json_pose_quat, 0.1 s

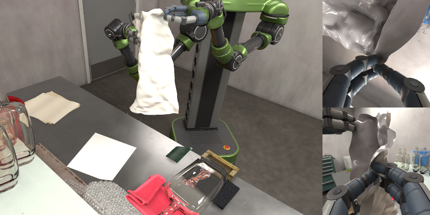R 470 -530 1138, 98 16 15, 16 -99 0, 0, tips 0 -5 146, 12 4 146, -12 2 147. L 573 -449 1238, 35 -94 -1, 92 35 -16, 0, tips 0 4 146, 12 -4 147, -12 -2 147. Camera 1350 -570 1403, -83 13 -55, 11 99 7
{"right": {"position": [0.470, -0.530, 1.138], "rotation": [0.059, -0.651, -0.052, -0.755], "gripper": 0.000, "thumb": [0.000, -0.005, 0.146], "index": [0.012, 0.004, 0.146], "middle": [-0.012, 0.002, 0.147]}, "left": {"position": [0.573, -0.449, 1.238], "rotation": [0.544, 0.356, 0.616, -0.445], "gripper": 0.000, "thumb": [0.000, 0.004, 0.146], "index": [0.012, -0.004, 0.147], "middle": [-0.012, -0.002, 0.147]}}

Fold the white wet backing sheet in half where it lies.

{"right": {"position": [0.450, -0.545, 1.153], "rotation": [0.062, -0.652, -0.055, -0.754], "thumb": [0.000, 0.017, 0.133], "index": [0.012, -0.012, 0.138], "middle": [-0.012, -0.016, 0.137]}, "left": {"position": [0.591, -0.442, 1.240], "rotation": [0.506, 0.419, 0.581, -0.481], "thumb": [0.000, -0.020, 0.131], "index": [0.012, 0.015, 0.137], "middle": [-0.012, 0.017, 0.137]}}
